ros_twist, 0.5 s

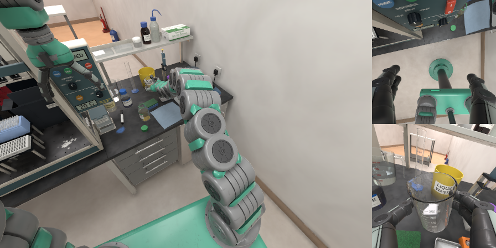R 973 -140 145, 91 22 -36, 32 -91 27, 63, tips 0 -42 145, 12 37 147, -12 38 147. L 512 150 482, 0 0 -100, -6 -100 0, 126, tips 0 75 145, 12 -74 147, -12 -74 147. Camera 22 -29 768, 61 -25 -76, -37 -93 0

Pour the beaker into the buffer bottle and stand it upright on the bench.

right_twist: {linear: {x: 0.050, y: 0.006, z: -0.136}, angular: {x: 0.43, y: 0.11, z: -0.02}}
right_gripper: {position: 0.049}
right_thumb: {thumb_x: 0.000, thumb_y: 0.000, thumb_z: 0.000}
right_index: {index_x: 0.000, index_y: 0.000, index_z: 0.000}
right_middle: {middle_x: 0.000, middle_y: 0.000, middle_z: 0.000}
left_twist: {linear: {x: 0.000, y: 0.001, z: 0.000}, angular: {x: 0.00, y: 0.00, z: 0.00}}
left_gripper: {position: 0.126}
left_thumb: {thumb_x: 0.000, thumb_y: 0.000, thumb_z: 0.000}
left_index: {index_x: 0.000, index_y: 0.000, index_z: 0.000}
left_middle: {middle_x: 0.000, middle_y: 0.000, middle_z: 0.000}
